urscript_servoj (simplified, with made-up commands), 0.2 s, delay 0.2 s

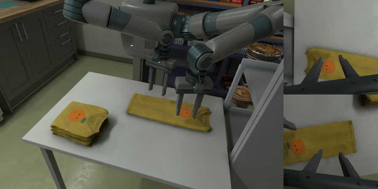R joints 110 -6 -99 110 -79 75 -49, 394 152 84, 7 0 -100, -30 -95 -2, 60. L joints -50 132 44 119 110 -69 74, 502 300 83, -7 1 -100, 31 -95 -3, 60. Torso joints 599. Base. Camera 1128 258 612, -77 -19 -60, -28 96 5
right: servoj([1.9180, -0.1092, -1.7285, 1.9251, -1.3702, 1.3052, -0.8496])
right: rq_move(135)
left: servoj([-0.8805, 2.3064, 0.7720, 2.0755, 1.9195, -1.1986, 1.2921])
left: rq_move(135)
set_torso([0.599])
set_base([0.000, 0.000, 0.0000])

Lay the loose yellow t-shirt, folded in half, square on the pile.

right: servoj([1.8943, -0.2102, -1.7070, 1.8630, -1.3970, 1.3267, -1.0976])
left: servoj([-0.9439, 2.3654, 0.8360, 2.0776, 1.9324, -1.1897, 1.0616])
set_base([0.000, 0.000, -0.0006])
